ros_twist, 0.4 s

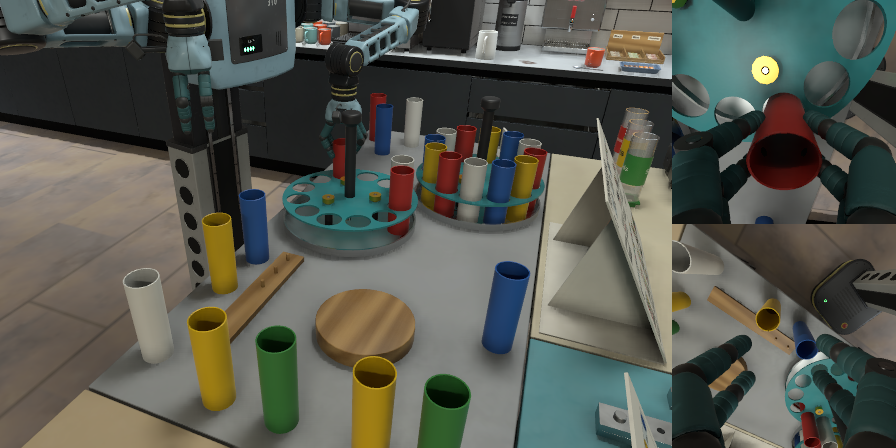R 310 -371 330, 0 0 -100, -75 66 0, 54, tips 18 -35 131, 19 35 131, -19 35 131, -19 -35 131. L 315 57 133, 0 0 -100, -93 -37 0, 30, tips 19 23 130, 19 -23 130, -19 -23 130, -19 24 130. Base. Camera 969 -907 593, -50 71 -50, 82 58 0

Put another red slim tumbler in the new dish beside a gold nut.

right_twist: {linear: {x: 0.000, y: 0.000, z: 0.000}, angular: {x: 0.00, y: 0.00, z: 0.00}}
right_gripper: {position: 0.054}
right_thumb: {thumb_x: 0.000, thumb_y: 0.000, thumb_z: 0.000}
right_index: {index_x: 0.000, index_y: 0.000, index_z: 0.000}
right_middle: {middle_x: 0.000, middle_y: 0.000, middle_z: 0.000}
right_ring: {ring_x: 0.000, ring_y: 0.000, ring_z: 0.000}
left_twist: {linear: {x: 0.000, y: 0.001, z: -0.002}, angular: {x: 0.00, y: 0.00, z: 0.00}}
left_gripper: {position: 0.035}
left_thumb: {thumb_x: 0.001, thumb_y: 0.030, thumb_z: 0.006}
left_index: {index_x: 0.000, index_y: -0.047, index_z: 0.013}
left_middle: {middle_x: 0.000, middle_y: -0.046, middle_z: 0.012}
left_ring: {ring_x: 0.000, ring_y: 0.049, ring_z: 0.013}
cmd_vel: {linear: {x: 0.000, y: 0.000}, angular: {z: 0.000}}
